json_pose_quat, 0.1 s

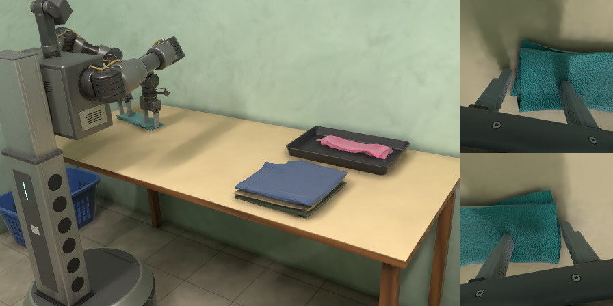R 525 20 25, 1 9 -100, -20 -98 -9, 65. L 569 235 25, -2 -9 -100, -21 -97 9, 65. Base. Camera -1057 -1583 797, 74 54 -39, 57 -82 -6
{"right": {"position": [0.525, 0.020, 0.025], "rotation": [0.046, -0.994, 0.102, -0.002], "gripper": 0.065}, "left": {"position": [0.569, 0.235, 0.025], "rotation": [0.045, 0.993, -0.106, -0.005], "gripper": 0.065}, "base": [0.000, 0.000, 0.000]}

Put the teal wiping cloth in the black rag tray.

{"right": {"position": [0.525, 0.020, 0.024]}, "left": {"position": [0.568, 0.235, 0.024], "rotation": [0.044, 0.993, -0.106, -0.005]}}
